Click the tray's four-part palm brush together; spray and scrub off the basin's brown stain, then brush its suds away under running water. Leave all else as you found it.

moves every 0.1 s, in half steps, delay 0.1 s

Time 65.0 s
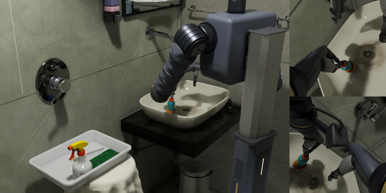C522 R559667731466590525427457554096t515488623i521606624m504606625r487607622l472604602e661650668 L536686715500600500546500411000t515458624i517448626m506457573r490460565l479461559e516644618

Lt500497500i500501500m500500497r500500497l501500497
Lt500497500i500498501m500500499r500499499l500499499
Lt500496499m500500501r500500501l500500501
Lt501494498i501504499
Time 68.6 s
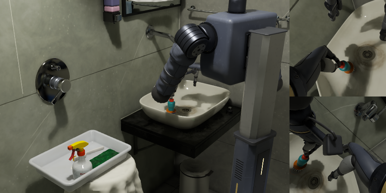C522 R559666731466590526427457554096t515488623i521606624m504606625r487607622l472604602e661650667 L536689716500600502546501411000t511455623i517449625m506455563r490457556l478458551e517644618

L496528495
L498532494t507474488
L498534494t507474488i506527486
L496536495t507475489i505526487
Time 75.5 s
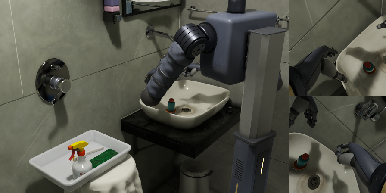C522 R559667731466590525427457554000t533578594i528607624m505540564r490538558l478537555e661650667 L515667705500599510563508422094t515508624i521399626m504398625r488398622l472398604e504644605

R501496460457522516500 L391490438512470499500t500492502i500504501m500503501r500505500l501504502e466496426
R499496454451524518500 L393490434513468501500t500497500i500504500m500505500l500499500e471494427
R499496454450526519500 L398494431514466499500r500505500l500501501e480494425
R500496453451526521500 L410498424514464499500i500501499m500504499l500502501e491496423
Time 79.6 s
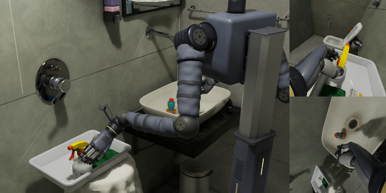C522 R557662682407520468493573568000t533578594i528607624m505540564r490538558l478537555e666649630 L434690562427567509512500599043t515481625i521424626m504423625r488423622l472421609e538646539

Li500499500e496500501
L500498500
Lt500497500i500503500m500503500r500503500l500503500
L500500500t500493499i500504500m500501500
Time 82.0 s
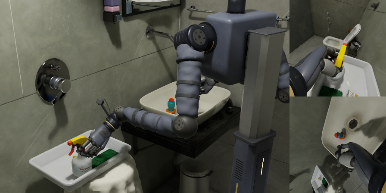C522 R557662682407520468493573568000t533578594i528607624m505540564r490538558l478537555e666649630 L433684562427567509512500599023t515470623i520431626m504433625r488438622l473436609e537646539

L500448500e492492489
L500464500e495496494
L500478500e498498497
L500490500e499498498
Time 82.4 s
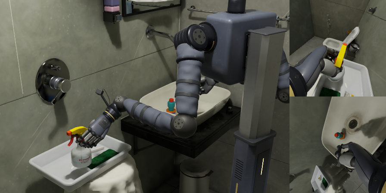C522 R557662682407520468493573568000t533578594i528607624m505540564r490538558l478537555e666649630 L433672562427567509512500599023t515470623i520431626m504433625r488438622l473436609e535644536

L500496500
hold
hold
L501498502
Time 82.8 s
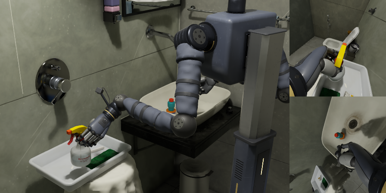C522 R557662682407520468493573568000t533578594i528607624m505540564r490538558l478537555e666649630 L433672562427567509512500599023t515470623i520431626m504433625r488438622l473436609e535643536

hold
hold
Lt503472488i500523492
L502498503501502502500
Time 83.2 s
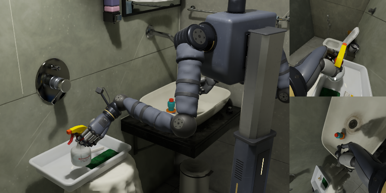C522 R557662682407520468493573568000t533578594i528607624m505540564r490538558l478537555e666649630 L433672562427567509512500599023t515470623i521431626m504433625r488438622l473436609e535643536

L504498522501512502500
L506500545502526503500
L508500569504542505500e504482472
L508500586504554505500e497474465
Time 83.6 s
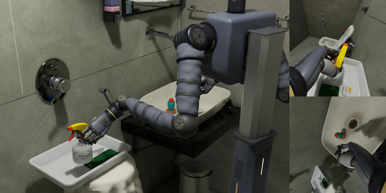C522 R557662682407520468493573568000t533578594i528607624m505540564r490538558l478537555e666649630 L433672570427566520525499597023t514470623i522431625m504432625r488438622l473436609e536643535

L508498593505558504500e490472465
L508500596506558505500e480472470
L507500599506558505500e470472472
L506500597506558505500e458470476
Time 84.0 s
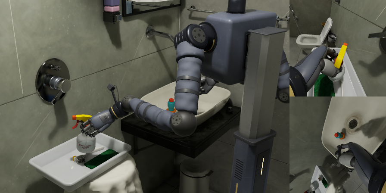C522 R557662682407520468493573568000t533578594i528607624m505540564r490538558l478537555e666649630 L435672588438563547558497581023t514470623i522431625m504432625r488438622l473436609e534637528

L506498597506558505500e447470482
L506498597505558506500e437470489
L505498598505560506500t505472489
L505498595504558505500
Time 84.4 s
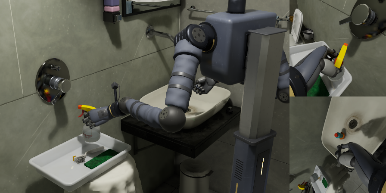C522 R557662682407520468493573568000t533578594i528607624m505540564r490538558l478537555e666649630 L437672613465558574590498544023t514470623i522431625m504432625r488438622l473436609e523632524

L514496591501556502500
L525494586498554501500
L540490575493552500500
L555488566489550498500e403422516
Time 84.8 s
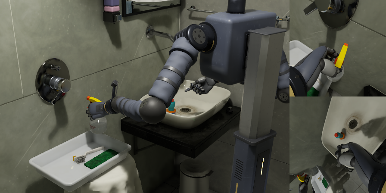C522 R557662682407520468493573568000t533578594i528607624m505540564r490538558l478537555e666649630 L442672631493557582600499509023t514470623i522431625m504432625r488438622l473436609e506624526

L573486556483548497500
L587482548478546496500
L600480539472542496500
L607480531468540496500
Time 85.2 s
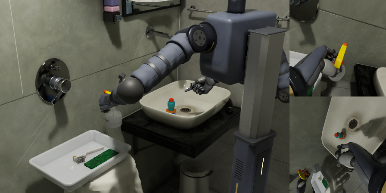C522 R557662682407520468493573568000t533578594i528607624m505540564r490538558l478537555e666649630 L458670644522566572596496474023t515470623i522431625m504433625r488438622l473436609e487607530

L613480526466540498500t506471489
L615480525465540496500
L619482527465540496500
L621482531466540495500
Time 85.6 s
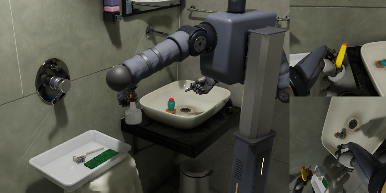C522 R557662682407520468493573568000t533578594i528607624m505540564r490538558l478537555e666649630 L486666650543581540583482447023t516470624i522431625m504433625r488438622l473436609e476599539

L621482531466540495500
L621482531466540495500
L622482532466540495500
L621484533468540496500
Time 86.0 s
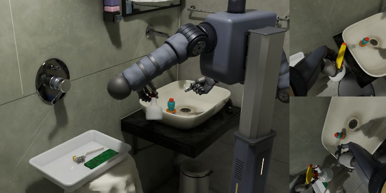C522 R557662682407520468493573568000t533578594i528607624m505540564r490538558l478537555e666649630 L513663655553584505564464432023t516470624i522431625m504433625r488438622l473436609e475614556

L612486535468538496500
L601488537469536498500e525536650
L571492547473530500500
L538496559478522501500t503471488i498523492m501509497
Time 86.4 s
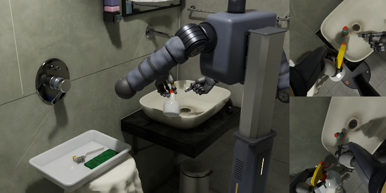C522 R557662682407520468493573568000t533578594i528607624m505540564r490538558l478537555e666649630 L534660660553581474545448428023t516470624i522431625m504433625r488438622l473436609e479626587

L511500566482516503500
L498502568486514505500
L495502561488510504500
L495502548491508504500
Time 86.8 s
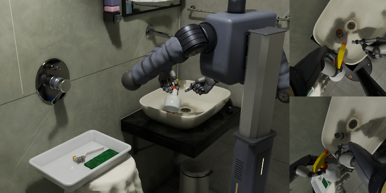C522 R557662682407520468493573568000t533578594i528607624m505540564r490538558l478537555e666649630 L538660675545577454535438430023t516470624i521431625m504433625r488438622l473436609e484625609

L496502532495506504500
L499500518497504502500
L499498508
hold
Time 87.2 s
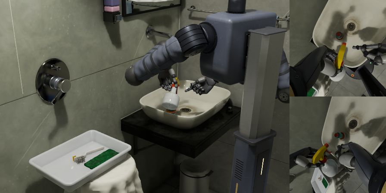C522 R557662682407520468493573568000t533578594i528607624m505540564r490538558l478537555e666649630 L537661681542575449534435432023t516470624i521431625m504433625r488438622l473436609e488623618

hold
hold
hold
R488500494e500502510 L499500498
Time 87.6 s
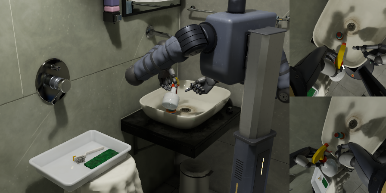C522 R557662682407520468493573568000t533578594i528607624m505540564r490538558l478537555e666649630 L537660681542575449534435432023t516470624i521431625m504433625r488438622l473436609e488623618

R472502488e497506520 L498502497498502501500
R457504482e488510528 L498502494498504501500
R449504478e474514519 L497502492500504503500
R450504479e471514514 L496502491498506504500
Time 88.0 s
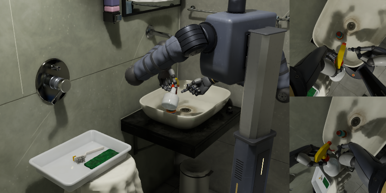C522 R551663679408520468493573568000t533578594i528607624m505540564r490538558l478537555e665650634 L537661680541575448533435431023t516470624i521431625m504433625r488438622l473436609e487623618

R457502482e476510518 L496502491498506504500
R471494481e490506520 L497502492
R484482477i501503498e497504517 L499502496498504501500
R487474475i501501498e495504506 L503500498
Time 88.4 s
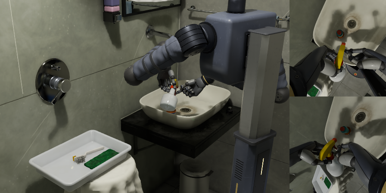C522 R543663675407521468493573568000t533578594i528611622m505540564r490538558l478537555e660653637 L535662678537576446532435431023t516470624i521431625m504433625r488438622l473436609e487623617

R487472475i502500499e495502506
R489474481i502495500e498502511
R493482488e503502515 L503502500
R498498501501498504500i503492501e509500516
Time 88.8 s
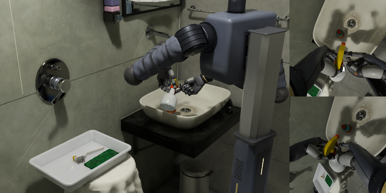C522 R541659672407522469494573568000t533578594i527619618m505540564r490538558l478537555e659653639 L535661678536576446532435431023t516471624i521432625m504434625r488438622l473436609e487622617

R503512515i504493501e516498518
R510522525i504490502
R513528528i502489504
R511524522i500491503
